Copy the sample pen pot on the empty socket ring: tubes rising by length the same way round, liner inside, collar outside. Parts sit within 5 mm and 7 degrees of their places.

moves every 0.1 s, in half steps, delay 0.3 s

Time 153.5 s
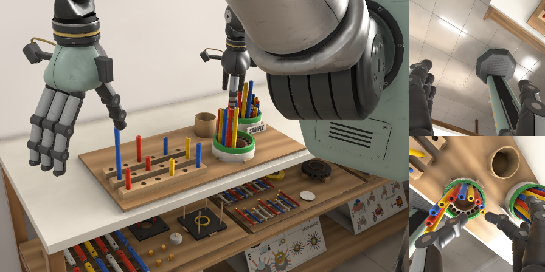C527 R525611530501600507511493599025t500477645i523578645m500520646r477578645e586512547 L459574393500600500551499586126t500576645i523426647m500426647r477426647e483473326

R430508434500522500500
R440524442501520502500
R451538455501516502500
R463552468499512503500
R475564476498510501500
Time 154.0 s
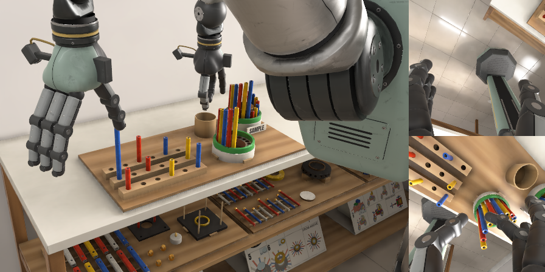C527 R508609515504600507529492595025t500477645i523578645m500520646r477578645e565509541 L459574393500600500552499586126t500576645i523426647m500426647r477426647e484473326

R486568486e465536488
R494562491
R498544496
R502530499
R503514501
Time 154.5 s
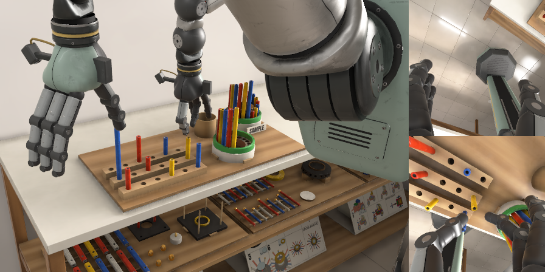C527 R498625507504600507540492591025t500477645i523578645m500520646r477578645e550518535 L459574393500600500552499586126t500576645i523426647m500426647r477426647e484473325

hold
hold
Rt500502500i500524484m500499500r500525484
Rt500505500m500496500
Rt500509500m500492500
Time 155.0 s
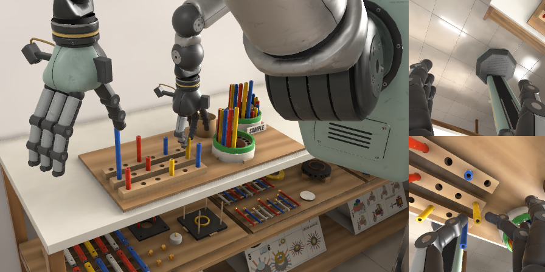C527 R498632506504600507540492592025t500477645i523578645m500520646r477578645e548522535 L459574393501600500552499586126t500576645i523426647m500426647r477426647e484473325

Rt500505500m500496500
Rt500505500m500496500
Rt500501500m500499500
Rt500504499i500499501m500494498r500499500
Rt500501500i500501500m500499500r500500499
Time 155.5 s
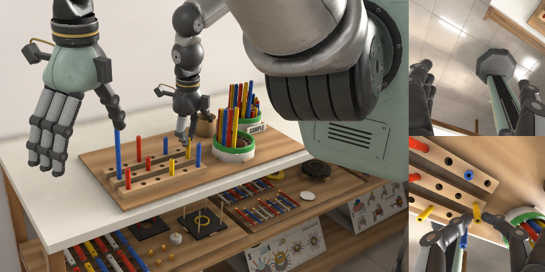C527 R498632506504600507540492592013t500483645i523602630m500514646r477602630e548522535 L459574393501600500552499586126t500576645i523426647m500426647r477426647e484473325

R503500501r500501499
R503496501t500504498i500499501m500495498r500500501
R504474498t500508497i500494505m500488495r500497503
R504448498t500510496m500485494r500494505
R503420501i500494505r500491507
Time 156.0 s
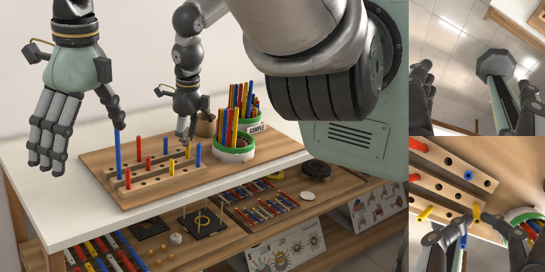C527 R498632506504600507540492592010t500485645i523603629m500513646r477602629e548522535 L459574393501600500552499586126t500576645i523426647m500426647r477426647e484473325

R505402502i500494505r500493505e521442498
R515396505t500510496i500494505r500496503e529420492
R527400513500502500500i500493505e541422494
R544412523500506500500i500494504r500501499e559432502
R562428531499508498500e572444507
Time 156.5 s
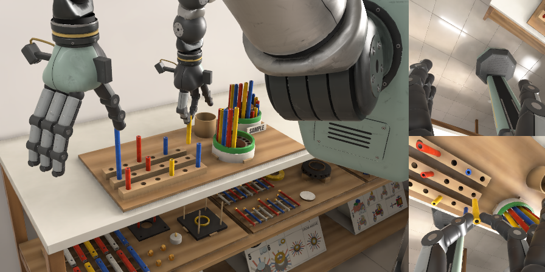C527 R498613507503600507540493591006t500486644i523595636m500511646r477589640e552513535 L459574393501600500552499586126t500576645i523426647m500426647r477426647e484473325

R577446540499510498500i500497502m500486494e582466516
R588460546500512500500i500496502
R594474550502512499500
R591486549501512497500e594504518
R580500543499510498500i500497502e581502508
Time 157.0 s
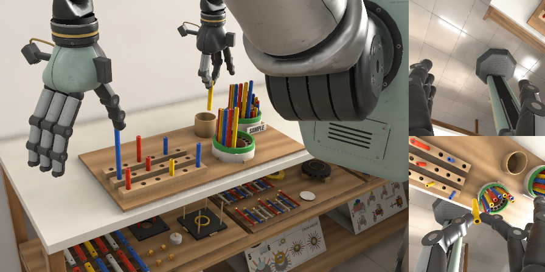C527 R513593514503600506546493588006t500487644i523588641m500511646r477585643e571496537 L459574393501600501552499586126t500576645i523426647m500426647r477426647e484473325

R567512533499510498500i500496502r500504497e567516510
R551528525502508499500e543526511
R541542520502504499500i500499500
R528564515t500509497i500499500
R519580510500502500500i500498501
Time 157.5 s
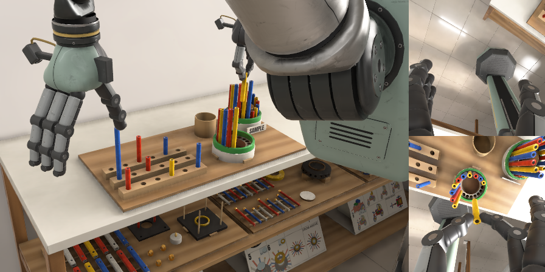C527 R535593525504600505555493583006t500487644i523582644m500511646r477584643e596498542 L459574393501600501551499586126t500576645i523426647m500426647r477426647e483473326

R512582504
R504572500
R501556497e482534509
R501534497e490538508
R501516497
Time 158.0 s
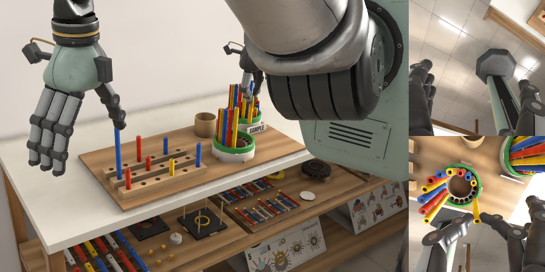C527 R541612528505600505556493582006t500487645i523579645m500511646r477584643e600509546 L459574393500600500551499586126t500576645i523426647m500426647r477426647e483473326

R502504499
hold
hold
R501502497
R500510496
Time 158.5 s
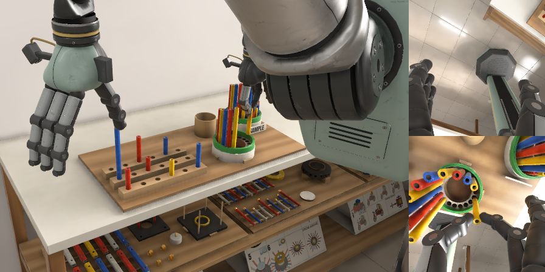C527 R541619529505600506556493582006t500487645i523579645m500511646r477584643e598515548 L459574393500600500552499586126t500576645i523426647m500426647r477426647e484473326

R501518497
R502520499e493518503
R501520497e495522504
R501516497e497518503
R502516499
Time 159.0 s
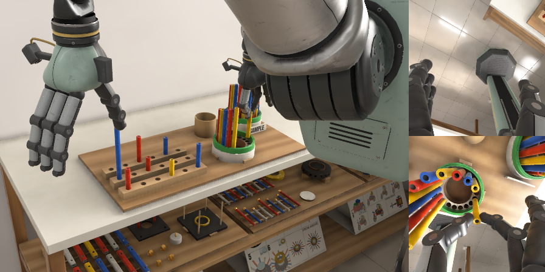C527 R541622528505600506556493582006t500487645i523579645m500511646r477584643e597516548 L459574393501600500552499586126t500576645i523426647m500426647r477426647e483473326

R504518498
R501522497
R501524497e493518503
R502516499e492516501
Re498506501
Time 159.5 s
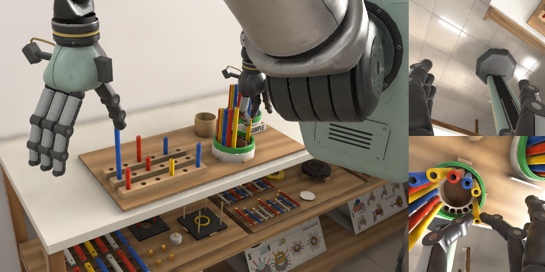C527 R541628528505600506556493582006t500487645i523579645m500511646r477584643e596521549 L459574393500600500552499586126t500576645i523426647m500426647r477426647e484474325

hold
hold
Rt500507497m500489496r500504497
Rt500502499m500496499r500501499
Rt500499500m500501500r500501500
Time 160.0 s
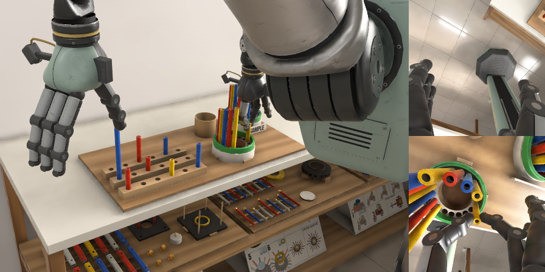C527 R541631528505600506556493582006t500487645i523579645m500511646r477584643e595523549 L459574393501600500552499586126t500576645i523426647m500426647r477426647e484473326

hold
Rt500499500
Rt500499500m500501500
Rt500496500i500504498m500503500r500504498
Rt500494500i500511494m500506500r500508495
Ri500516490r500509494
Ri500516489r500512491
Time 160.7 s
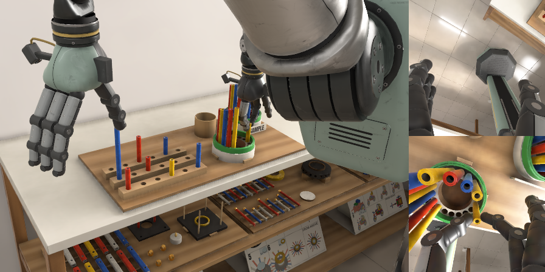C527 R541631528505600506556493582010t500485645i523579645m500513646r477584643e595523549 L459574393501600500552499586126t500576645i523426647m500426647r477426647e484473326

R501494497i500512491r500509493
R502474499i500509493r500505496
R502450499r500504497
R496428495i500504497r500504497
R492416490
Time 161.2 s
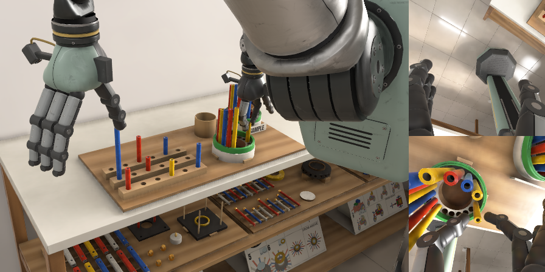C527 R541630528505600506556493582021t500479645i523597633m500519646r477596635e595523549 L459574393501600500552499586126t500576645i523426647m500426647r477426647e484473326

R482424483500502500500r500504496
R473438476e468460491
R461454468499502498500r500504496e445446486
R450468458499502498500r500502498e428446482
R436484448500504500500
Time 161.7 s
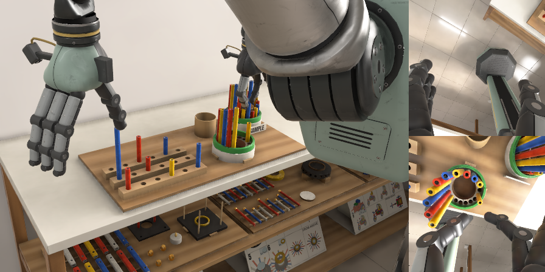C527 R537609525504600506557493582022t500479645i523603629m500519646r477599633e596514548 L459574393500600500552499586126t500576645i523426647m500426647r477426647e484473326

R426496439500504500500
R421504433500504500500r500505495
R419508434500504500500
R419510434498506501500e399496459
R420510435
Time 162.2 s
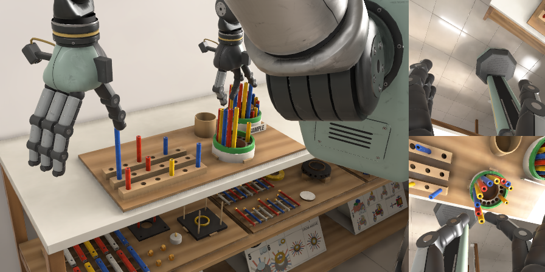C527 R518606511505600506560492580022t500479645i523603629m500519646r477597634e572505542 L459574393500600500552499586126t500576645i523426647m500426647r477426647e484473326

R421510437501504502500
R424510436501506502500
R422508437499506503500
R422510437
R421512437500504500500
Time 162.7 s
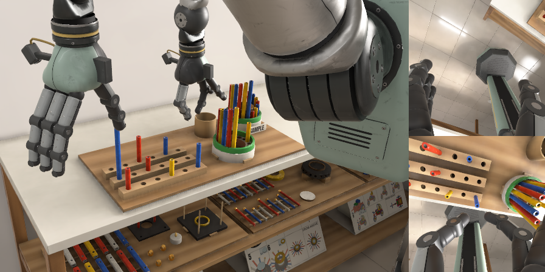C527 R498609496506600506563492577022t500479645i523603629m500519646r477598633e550505531 L459574393500600500552499586126t500576645i523426647m500426647r477426647e484473326

R423512438500506500500
R426522439
R432534445499504503500
R445550455
R461560468501502502500
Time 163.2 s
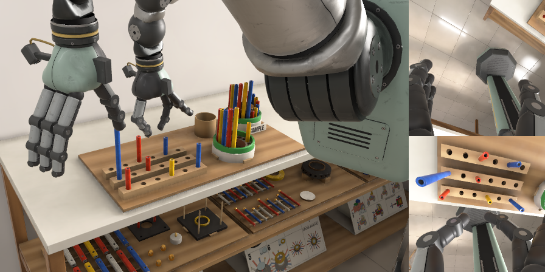C527 R475612479506600506567491574022t500479645i523603629m500519646r477598633e529510514 L459574393500600500552499586126t500576645i523426647m500426647r477426647e484473325

R475564480501502502500
R487560488
R496546495
R501530497
R503514501
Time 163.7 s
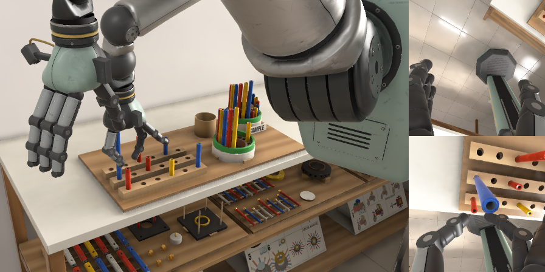C527 R463627469506600506568492572022t500479645i523603629m500519646r477598633e517522498 L459574393501600501552499586126t500576645i523426647m500426647r477426647e484473326

hold
hold
hold
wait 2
R505498502
hold
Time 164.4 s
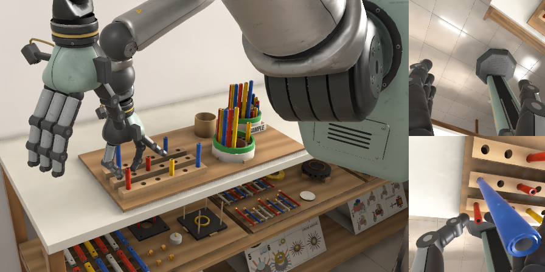C527 R462634469505600506568492572022t500479645i523603629m500519646r477598633e515527496 L459574393501600501552499586126t500576645i523426647m500426647r477426647e484473325

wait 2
R503498501t500503500m500497500
Rt500505500m500496500
hold
Rt500505500m500496500
Rt500505500m500496500
